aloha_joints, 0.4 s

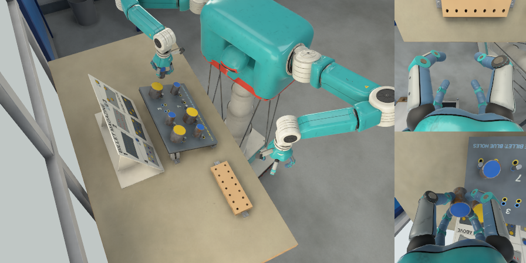R joints 76 65 -72 138 88 -96 62, 305 -252 181, 1 -20 -98, 89 44 -8, 29, tips 0 -21 121, 21 0 122, 0 21 122, -22 0 122. L joints 97 102 -101 130 -80 74 -21, 324 401 216, 0 1 -100, 43 -90 -1, 70, tips 0 42 123, 42 0 123, 0 -42 123, -42 0 123. Torso joints 512. Base. Camera 927 605 1303, -38 -38 -84, -71 70 0
[1.689, 1.781, -1.757, 2.271, -1.404, 1.298, -0.371, 0.56, 0.000, 0.042, 0.123, 0.042, 0.000, 0.123, 0.000, -0.042, 0.123, -0.042, 0.000, 0.123, 1.321, 1.135, -1.261, 2.410, 1.532, -1.675, 1.085, 0.23, 0.000, -0.021, 0.121, 0.021, 0.000, 0.122, 0.000, 0.021, 0.122, -0.022, 0.000, 0.122, 0.512, 0.000, 0.000, 0.000]

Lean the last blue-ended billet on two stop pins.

[1.695, 1.785, -1.753, 2.271, -1.396, 1.306, -0.373, 0.55, 0.000, 0.042, 0.123, 0.042, 0.000, 0.123, 0.000, -0.042, 0.123, -0.042, 0.000, 0.123, 1.431, 0.783, -1.316, 2.429, 1.368, -1.722, 1.474, 0.11, 0.000, 0.007, 0.102, -0.019, 0.000, 0.089, 0.000, -0.019, 0.089, 0.018, 0.000, 0.089, 0.509, 0.000, 0.000, 0.000]
